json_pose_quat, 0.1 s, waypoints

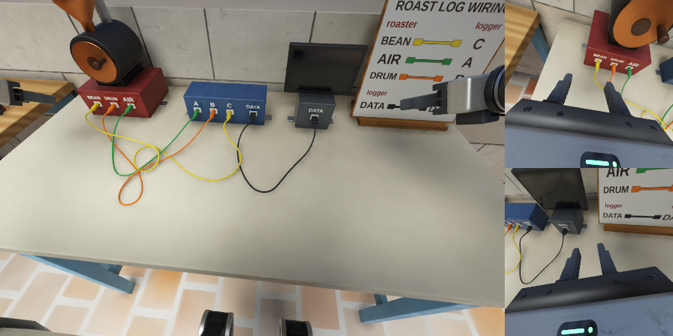R 502 -277 187, 72 26 -64, 34 -94 0, 32. L 517 574 138, 77 0 -64, 0 -100 0, 60. Base. Head 5 50. Camera 117 7 414, 64 6 -77, 10 -100 0
{"right": {"position": [0.502, -0.277, 0.187], "rotation": [0.074, -0.893, -0.155, -0.416], "gripper": 0.032}, "left": {"position": [0.517, 0.574, 0.138], "rotation": [0.001, -0.906, 0.001, -0.423], "gripper": 0.060}, "base": [0.000, 0.000, 0.000], "head": [0.095, 0.872]}

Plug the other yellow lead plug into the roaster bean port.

{"done": true}
